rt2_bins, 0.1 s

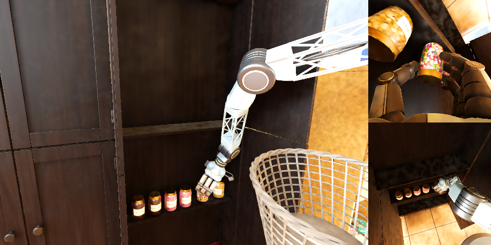R 774 -366 609, 45 -7 -89, 1 100 -7, 56, tips 0 -37 175, 30 31 177, 0 42 178, -30 33 178. Camera 507 642 1198, 36 -91 -21, -93 -37 1

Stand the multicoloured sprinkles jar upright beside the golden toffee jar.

0 128 128 125 128 128 128 187 128 128 128 128 128 128 128 128 128 128 128 128
